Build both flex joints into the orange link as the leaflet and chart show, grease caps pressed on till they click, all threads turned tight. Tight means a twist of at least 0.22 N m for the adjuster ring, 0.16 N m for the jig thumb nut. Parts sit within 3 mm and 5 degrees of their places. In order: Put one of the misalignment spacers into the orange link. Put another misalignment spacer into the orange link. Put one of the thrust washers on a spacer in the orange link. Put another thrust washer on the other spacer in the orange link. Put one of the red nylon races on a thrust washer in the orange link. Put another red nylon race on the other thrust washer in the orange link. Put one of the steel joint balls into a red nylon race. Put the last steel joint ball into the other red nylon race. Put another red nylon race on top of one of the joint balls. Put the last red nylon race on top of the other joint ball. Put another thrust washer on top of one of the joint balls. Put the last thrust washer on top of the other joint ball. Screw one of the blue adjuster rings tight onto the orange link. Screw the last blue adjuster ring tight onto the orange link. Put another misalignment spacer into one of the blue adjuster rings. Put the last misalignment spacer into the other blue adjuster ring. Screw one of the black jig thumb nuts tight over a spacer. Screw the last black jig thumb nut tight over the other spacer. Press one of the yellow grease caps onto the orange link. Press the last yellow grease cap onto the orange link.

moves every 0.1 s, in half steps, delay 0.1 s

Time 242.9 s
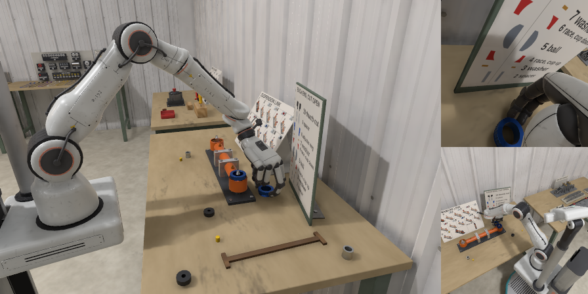C522 R537630469500600500567500426050t522530677i534601678m508601678r486558584l470558576e441505447

R493442515502488499500r500501497l500501497
R484436529500476500500r500502498
R472438554500458500500
R460444573500442500500
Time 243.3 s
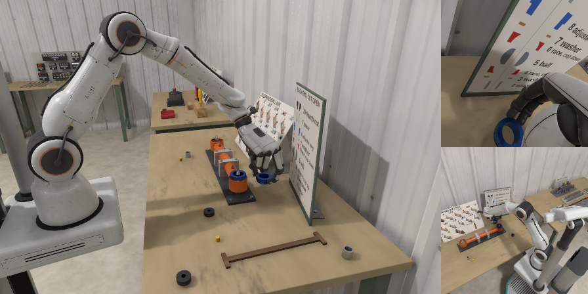C522 R535618474500600500576500435050t522530677i534601678m508601678r486560580l469559572e435499444

R455448583500436500500
R457452583501434502500
R457456585503432501500
R455460585503432501500
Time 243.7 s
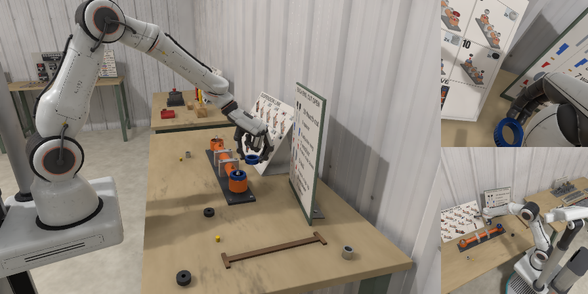C522 R525606495500600499599500486050t522530677i534601678m508601678r486560580l469559572e421490440

R455474585503434501500
R457486583504436501500
R460494575505440502500
R465494565505446502500
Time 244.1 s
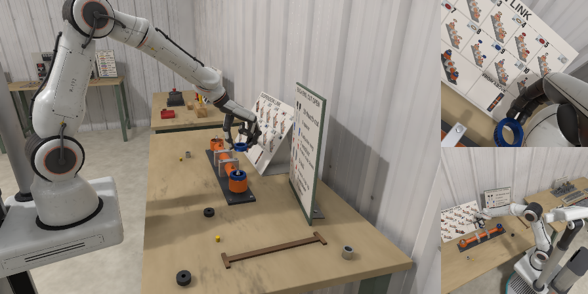C522 R515603513500600498594500534050t522530677i534601678m508601678r486560580l469559572e417489439

R470494559504452501500
R472496554504458501500
R473498552503460503500
R473498552503458503500
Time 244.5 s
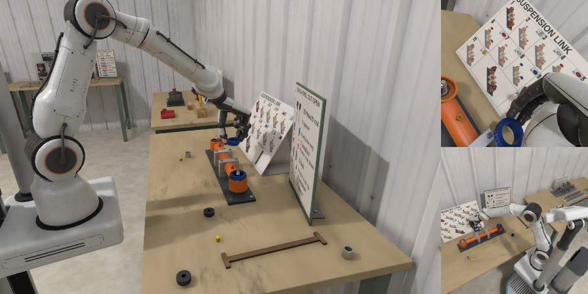C522 R509602526501600498577501564050t522530677i534601678m508601678r486560580l469559572e419490440

R472496554503458503500
R470496555503458503500
R468496562505452502500
R466496567505448502500
